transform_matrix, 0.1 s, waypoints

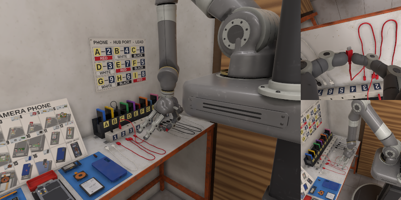R 426 -98 882, 11 -3 -99, 27 96 0, 5, tips 0 -18 157, 30 126 155, 0 11 160, -30 126 155. Base. Camera -108 535 1267, 68 -68 -27, -72 -70 -4
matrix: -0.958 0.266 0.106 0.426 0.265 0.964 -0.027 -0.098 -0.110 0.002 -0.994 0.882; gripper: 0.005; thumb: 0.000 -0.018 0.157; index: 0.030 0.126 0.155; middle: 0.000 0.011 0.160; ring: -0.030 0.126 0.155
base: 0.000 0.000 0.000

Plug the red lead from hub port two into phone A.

matrix: -0.945 0.256 0.203 0.443 0.256 0.966 -0.026 -0.102 -0.203 0.027 -0.979 0.877; gripper: 0.000; thumb: 0.000 -0.015 0.156; middle: 0.000 0.009 0.158; ring: -0.030 0.127 0.155
